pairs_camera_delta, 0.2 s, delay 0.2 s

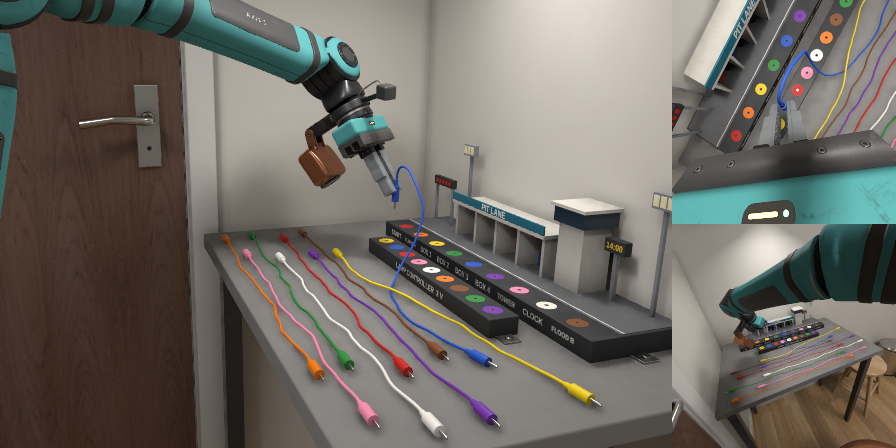R 90 -61 1095, 46 89 -5, -51 21 -84, 10. Camera 342, 1 -97 -25

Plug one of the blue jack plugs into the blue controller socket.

position x=+4 y=+69 z=+15 rotation rx=-0.9 ry=+0.4 rz=-1.6 grip=-10
